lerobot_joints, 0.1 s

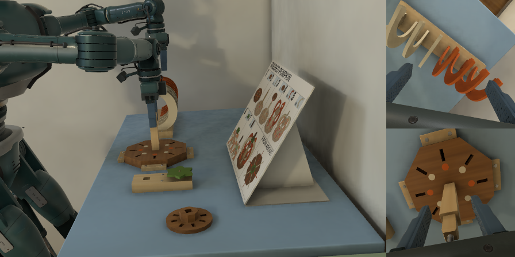R joints 86 12 -95 90 -94 84 -102, 439 12 116, 0 0 -100, -1 100 0, 60. L joints 99 70 -92 101 -85 96 -124, 437 374 224, -1 0 -100, -41 91 0, 110. Torso joints 405. Base. Camera 558 -1210 455, 0 96 -29, 100 -1 -6
{"right_j1.pos": 86.1, "right_j2.pos": 12.2, "right_j3.pos": -95.4, "right_j4.pos": 89.9, "right_j5.pos": -94.1, "right_j6.pos": 83.7, "right_j7.pos": -102.3, "right_grip.pos": 55, "left_j1.pos": 99.2, "left_j2.pos": 69.8, "left_j3.pos": -92.0, "left_j4.pos": 101.2, "left_j5.pos": -85.4, "left_j6.pos": 96.3, "left_j7.pos": -124.0, "left_grip.pos": 100, "t1.pos": 405.4, "forward.pos": 0.0, "left.pos": 0.0, "turn_left.pos": 0.0}

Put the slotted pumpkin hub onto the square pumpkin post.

{"right_j1.pos": 88.1, "right_j2.pos": 12.5, "right_j3.pos": -93.9, "right_j4.pos": 90.5, "right_j5.pos": -92.2, "right_j6.pos": 85.6, "right_j7.pos": -102.1, "right_grip.pos": 55, "left_j1.pos": 99.2, "left_j2.pos": 69.8, "left_j3.pos": -92.0, "left_j4.pos": 101.2, "left_j5.pos": -85.4, "left_j6.pos": 96.3, "left_j7.pos": -124.0, "left_grip.pos": 100, "t1.pos": 405.5, "forward.pos": -0.1, "left.pos": 0.1, "turn_left.pos": 0.0}
